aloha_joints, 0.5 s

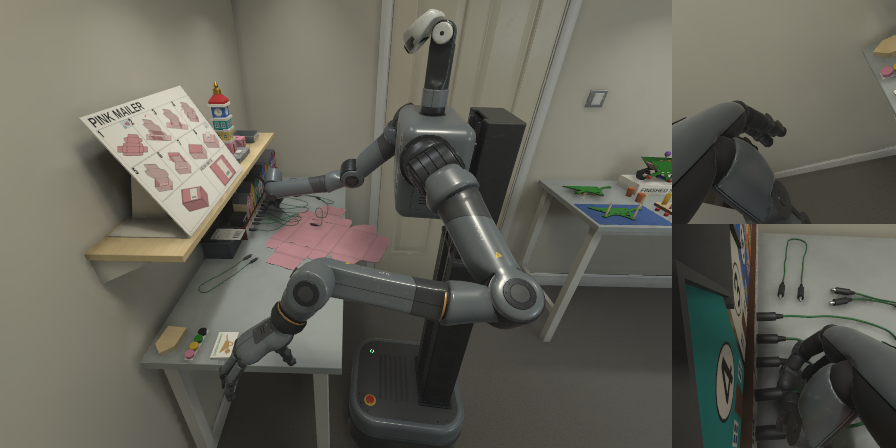R joints 36 14 -3 44 -15 -69 131, 684 -418 23, 49 7 -87, -31 -92 -25, 0, tips 15 41 105, 25 56 109, 6 45 64, -13 42 57. L joints -36 49 23 127 35 -65 37, 380 524 176, 0 0 -100, -88 -47 0, 96, tips 17 13 122, 29 -106 123, 6 -107 125, -18 -107 121. Torso joints 736. Base. Camera 183 904 743, 11 -85 -51, -99 -13 0
[-0.635, 0.861, 0.403, 2.221, 0.611, -1.128, 0.641, 1.00, 0.017, 0.013, 0.122, 0.029, -0.106, 0.123, 0.006, -0.107, 0.125, -0.018, -0.107, 0.121, 0.624, 0.251, -0.049, 0.763, -0.270, -1.206, 2.278, 0.00, 0.015, 0.041, 0.105, 0.025, 0.056, 0.109, 0.006, 0.045, 0.064, -0.013, 0.042, 0.057, 0.736, 0.000, 0.000, 0.000]

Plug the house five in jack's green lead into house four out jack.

[-0.634, 0.861, 0.404, 2.217, 0.614, -1.125, 0.638, 1.00, 0.017, 0.013, 0.122, 0.029, -0.106, 0.123, 0.006, -0.107, 0.125, -0.018, -0.107, 0.121, 0.589, 0.268, -0.081, 0.824, -0.244, -1.214, 2.274, 0.00, 0.023, 0.064, 0.089, 0.023, 0.028, 0.086, 0.006, 0.045, 0.064, -0.013, 0.043, 0.057, 0.736, 0.001, 0.000, 0.003]
